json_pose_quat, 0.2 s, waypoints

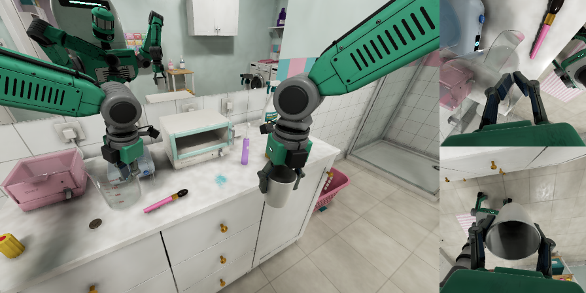R 427 -197 256, 0 0 -100, 0 -100 0, 66. L 543 185 233, 12 20 -97, -53 -82 -23, 6. Base. Head -8 31. Camera 139 -13 559, 84 -12 -52, -14 -99 0
{"right": {"position": [0.427, -0.197, 0.256], "rotation": [0.001, -1.000, 0.001, 0.000], "gripper": 0.066}, "left": {"position": [0.543, 0.185, 0.233], "rotation": [0.112, -0.952, 0.282, -0.031], "gripper": 0.006}, "base": [0.000, 0.000, 0.000], "head": [-0.142, 0.542]}

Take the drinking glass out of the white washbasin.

{"right": {"position": [0.426, -0.197, 0.257], "rotation": [0.000, -1.000, 0.000, 0.000], "gripper": 0.056}, "left": {"position": [0.543, 0.185, 0.207], "rotation": [0.112, -0.952, 0.282, -0.035], "gripper": 0.000}, "base": [0.001, 0.000, 0.000]}
